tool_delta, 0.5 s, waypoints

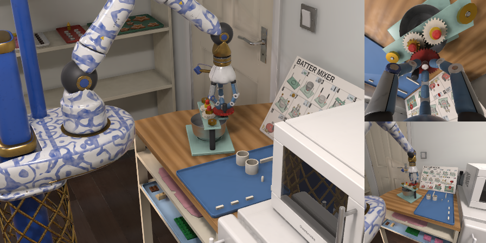R 108 801 1696, 1 100 1, 81 -1 59, 21, tips 0 -18 147, 16 10 146, -17 9 147. Base. Camera 1753, -2 45 89, 100 4 0

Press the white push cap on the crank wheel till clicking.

R501500469500500500501t500499500i500500500m500500501 B500500500
